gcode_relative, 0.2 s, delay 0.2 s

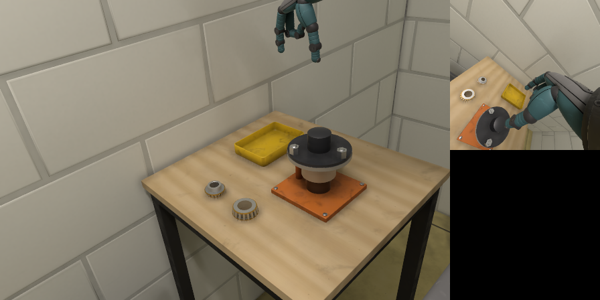R 456 93 321, 0 0 -100, 99 -14 0, 49, tips 13 -3 105, 13 81 105, 5 37 63. Base. Camera 67 562 504, 69 -52 -51, -65 -75 -12

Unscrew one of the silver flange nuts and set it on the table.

G91 G1 X4.0 Y-1.9 Z-24.2 A0.0 B0.1 C-12.9 S21.8
M100 (thumb) 0.0 9.2 -0.1
M100 (index) 0.2 -7.0 -0.3
